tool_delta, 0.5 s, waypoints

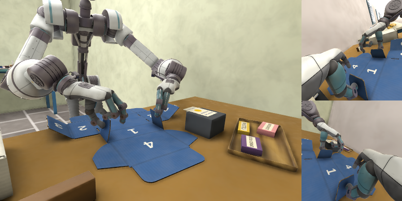R -120 212 533, 39 92 7, 88 -35 -32, 39, tips 21 17 145, 22 99 146, 8 54 93. L 35 213 634, -24 91 -33, 9 36 93, 40, tips 21 -17 145, 22 -99 146, 8 -55 93. Base. Camera 276, 1 24 97, 100 -4 0

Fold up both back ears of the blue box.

R506508520493503542499t501500500i500500500m500500500 L505493519508502457499t501500500m500500499 B500500500
